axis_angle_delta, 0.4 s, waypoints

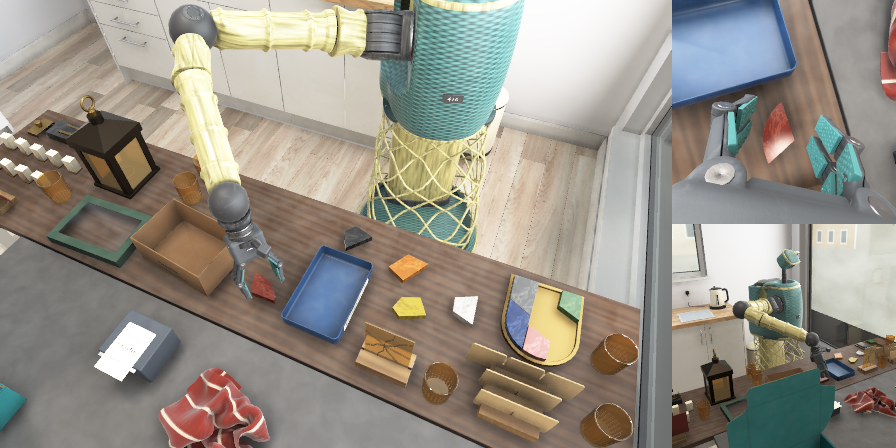R 768 -478 72, 27 21 -94, 60 -80 -1, 77. Base. Camera 1312 -231 1002, -62 -7 -78, -8 100 -2

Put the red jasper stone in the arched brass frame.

position: 0.0 -0.4 -1.0; rotation: -0.73 -0.51 -0.46 0.3
base: 0.0 0.0 0.0
